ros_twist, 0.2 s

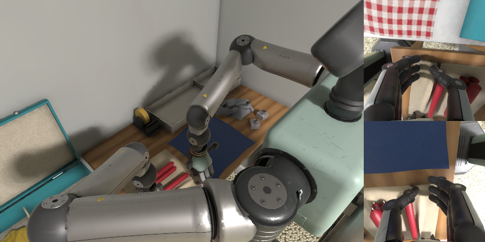R 384 48 21, -2 -1 -100, -100 2 2, 18, tips 0 -20 146, 23 16 146, 0 16 147, -23 16 147. L 390 276 22, -3 0 -100, 100 0 -3, 18, tips 0 20 145, 23 -16 146, 0 -16 146, -23 -16 146. Base. Camera -5 495 886, 53 -50 -69, -70 -71 -3

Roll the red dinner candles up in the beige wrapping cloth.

right_twist: {linear: {x: 0.000, y: -0.005, z: 0.042}, angular: {x: 0.00, y: -0.06, z: -0.06}}
right_gripper: {position: 0.021}
right_thumb: {thumb_x: 0.000, thumb_y: 0.009, thumb_z: -0.004}
right_index: {index_x: 0.000, index_y: 0.005, index_z: 0.000}
right_middle: {middle_x: 0.000, middle_y: 0.007, middle_z: -0.002}
right_ring: {ring_x: 0.000, ring_y: 0.005, ring_z: -0.002}
left_twist: {linear: {x: 0.000, y: 0.002, z: 0.044}, angular: {x: 0.00, y: -0.03, z: 0.06}}
left_gripper: {position: 0.020}
left_thumb: {thumb_x: 0.000, thumb_y: 0.000, thumb_z: 0.000}
left_index: {index_x: 0.000, index_y: -0.005, index_z: 0.000}
left_middle: {middle_x: 0.000, middle_y: -0.007, middle_z: 0.002}
left_ring: {ring_x: 0.000, ring_y: -0.005, ring_z: 0.000}
cmd_vel: {linear: {x: 0.000, y: 0.000}, angular: {z: 0.00}}
